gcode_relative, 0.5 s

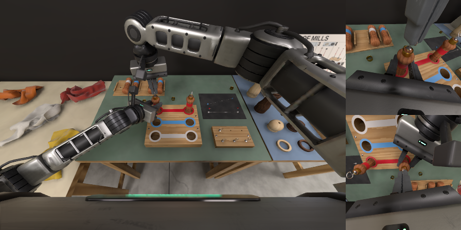R 456 74 168, 0 -4 -100, -18 98 -4, 1. L 456 74 89, 77 -44 -47, -50 -87 0, 27. Base. Head 0 55. Camera 112 0 487, 58 0 -82, 0 -100 0

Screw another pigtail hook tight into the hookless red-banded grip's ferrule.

T1 G91 G1 X-0.5 Y0.0 Z-0.1 A-0.1 B0.1 C-50.9 S0.0
T2 G91 G1 X0.0 Y0.0 Z0.0 A0.0 B0.0 C0.0 S0.9
